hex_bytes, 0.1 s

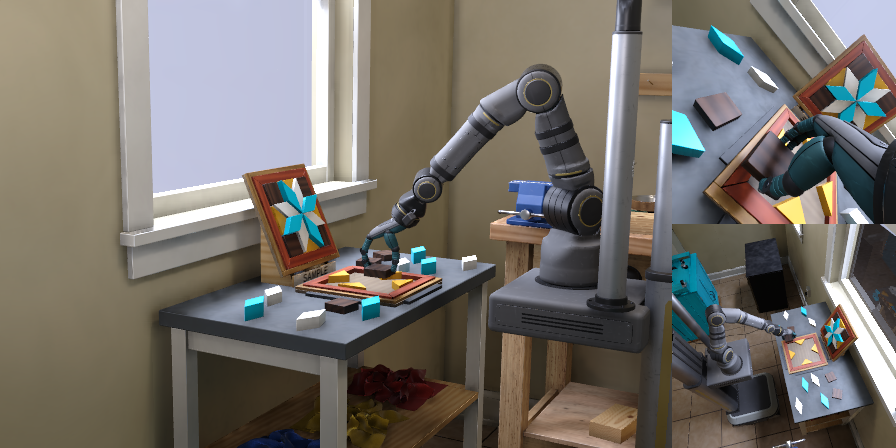R 103 444 2006, 0 100 0, -88 0 48, 51, tips 13 7 104, 17 71 105, 3 72 105. Base. Camera 527, 0 17 99, 100 -1 0

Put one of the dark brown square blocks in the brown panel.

7DF80C8708008008008B6800800800800800800800800800800800800
